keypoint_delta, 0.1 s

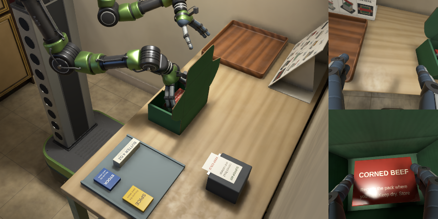R 94 900 962, 39 87 -29, -55 -3 -83, 112, tips 0 -65 146, 12 61 148, -12 67 147. L 177 819 1277, 59 67 -46, -55 -9 -83, 126, tips 0 75 145, 12 -74 147, -12 -74 147. Base. Camera 1830, 2 70 71, 100 -3 0

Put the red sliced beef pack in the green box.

R499538500492498488509500513t500508502i500499500m500488502 L500500500 B500500500
